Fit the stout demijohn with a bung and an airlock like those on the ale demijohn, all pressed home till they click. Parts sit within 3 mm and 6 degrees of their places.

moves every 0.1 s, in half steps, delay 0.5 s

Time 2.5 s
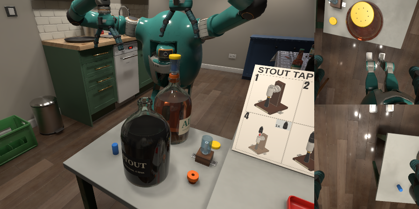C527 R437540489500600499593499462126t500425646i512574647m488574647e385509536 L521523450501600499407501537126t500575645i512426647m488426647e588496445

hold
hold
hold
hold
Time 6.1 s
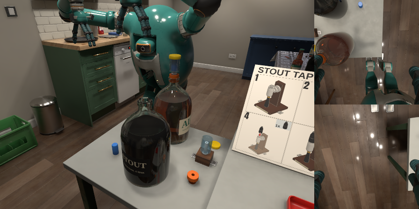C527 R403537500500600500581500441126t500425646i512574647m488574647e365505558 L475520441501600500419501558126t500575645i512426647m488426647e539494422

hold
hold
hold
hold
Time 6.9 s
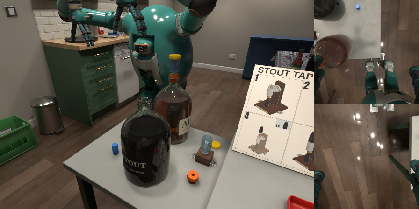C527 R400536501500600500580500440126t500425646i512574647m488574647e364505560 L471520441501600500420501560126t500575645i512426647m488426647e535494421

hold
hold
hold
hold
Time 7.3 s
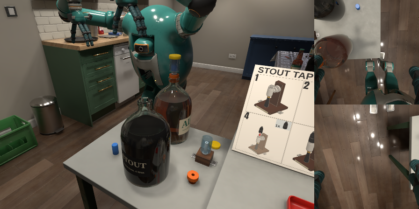C527 R400537501500600500580500440126t500425646i512574647m488574647e364505560 L471520441501600500420501560126t500575645i512426647m488426647e535494421

hold
hold
hold
hold
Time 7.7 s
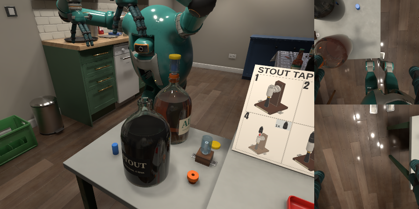C527 R400537501500600500580500440126t500425646i512574647m488574647e364505560 L471520441501600500420501560126t500575645i512426647m488426647e535494421

hold
hold
hold
hold
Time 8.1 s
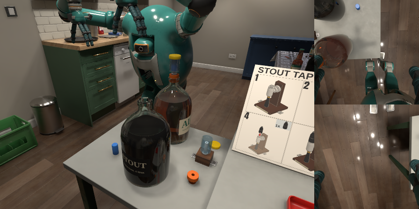C527 R400537501500600500580500440126t500425646i512574647m488574647e364505560 L471520441501600500420501560126t500575645i512426647m488426647e535494421

hold
L508512491500502500500t500497500i500503500m500503500e519498500
L516528478500504500500t500488500i500512500m500512500e540494501
L528546465500506500500t500488500i500512500m500512500e561490505
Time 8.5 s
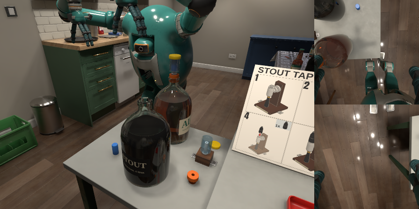C527 R400537501500600500580500440126t500425646i512574647m488574647e364505560 L471520441501600500420501560126t500575645i512426647m488426647e535494421

L537558454500506500500t500490500i500511500m500511500e574494507
L545568445500508500500t500493500i500511500m500511500e576510506
L549574439500510500500t500494500i500511500m500511500e571524505
L552570436498510501500t500494500i500511500m500511500e568528509
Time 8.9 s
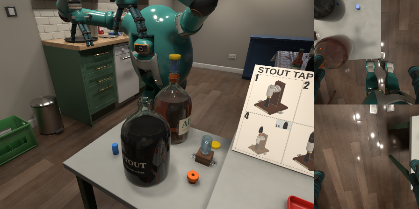C527 R400537501500600500580500440126t500425646i512574647m488574647e364505560 L472522439501600500421501561126t500573646i512428647m488428647e536493421

L552570436498510501500t500494500i500511500m500511500
L554568435498510501500t500493500i500511500m500511500
L556570435500510500500t500492500i500504500m500504500
L555566433500510500500t500491500i500505500m500505500
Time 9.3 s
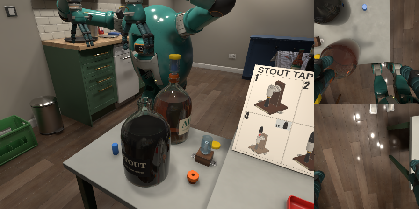C527 R400537501500600500580500440126t500425646i512574647m488574647e364506560 L481535429501600500424500565099t500560646i512444647m488444647e551493422

L555566433500508500500t500491500
L555564433498508501500t500500499
L555564433498510501500t500488498i500513498m500513498
L555566431498510501500t500496500i500501500m500501500
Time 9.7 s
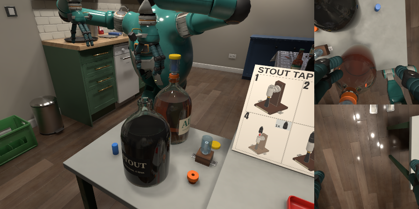C527 R400537501500600500580500440126t500425646i512574647m488574647e364505560 L491549416501600500429501570081t500553646i512455647m488455647e565499424

L553568432500510500500t500487499i500507499m500507499
L548570431500510500500t500502500i500495500m500495500
L545572432498510501500t500503500i500496500m500496500
L542574435498510501500
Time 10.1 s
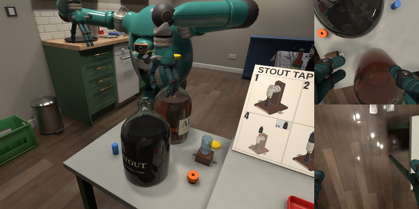C527 R400537501500600500580500440126t500425646i512574647m488574647e364505560 L506565400500600500435500576068t500545646i512460647m488460647e574503427

L538578437498510501500
L531582437498510501500
L528584440498510501500
L522580446497508499500
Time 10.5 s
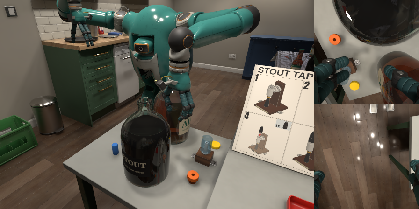C527 R400537501500600500580500440126t500425646i512574647m488574647e364505560 L516579387500600501440499580053t500535645i512466646m488466646e576508428

L518572454499508498500
L512554466
L508538478498504501500
L502518489
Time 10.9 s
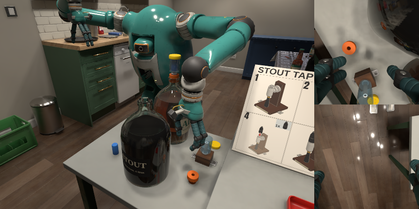C527 R400537501500600500580500440126t500425646i512574647m488574647e364505560 L525596373500600501446499584062t500540645i512461646m488461646e573516425

hold
hold
hold
L503514501t500496500i500504500m500504500
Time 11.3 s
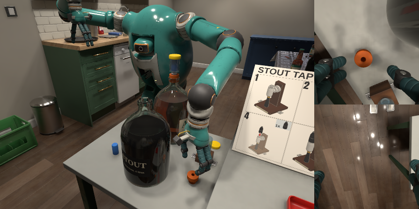C527 R400537501500600500580500440126t500425646i512574647m488574647e364505560 L529612362500600501451499587062t500540645i512461646m488461646e565527423

L508528504t500490500i500505500m500505500
L506540506t500495500i500505500m500505500
L503542503t500495500i500505500m500505500
L501538502t500496500i500505500m500505500
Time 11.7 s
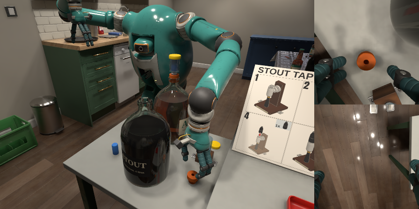C527 R400537501500600500580500440126t500425646i512574647m488574647e364505560 L529614361500600500452500588062t500540645i512461646m488461646e563529422

L501532502i500505500m500505500
L501520502t500497500i500502500m500502500
Lt500499500i500502500m500502500
hold
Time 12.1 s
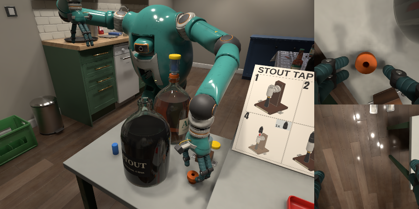C527 R400537501500600500580500440126t500425646i512574647m488574647e364505560 L530619362500600500452500588052t500534645i512465646m488465646e563532423

Lt500496500i500504500m500504500
Lt500495500i500505500m500505500
Lt500495500i500505500m500505500
Lt500495500i500505500m500505500
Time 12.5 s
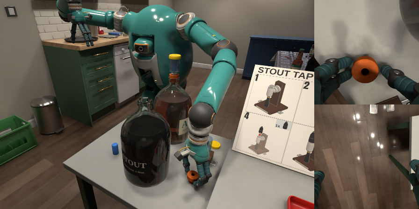C527 R400537501500600500580500440126t500425646i512574647m488574647e364505560 L531626362500600500452500588043t500530645i512470647m488470647e561536423

Lt500498500i500501500m500505500
Lm500501500
Lt500495498i500504499m500503499
Lt500490497i500507498m500506498
